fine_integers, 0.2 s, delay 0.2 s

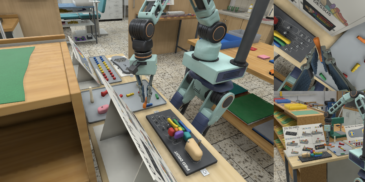R 484 169 965, -8 6 -99, 80 -59 -10, 11. Base. Camera 764 697 1389, -34 -76 -55, -92 39 3
48422,16915,96451,-27166,-13787,706,1138,0,0,0

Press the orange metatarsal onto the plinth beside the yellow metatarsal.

45196,25227,96803,-22865,-20283,1082,800,11,9,1
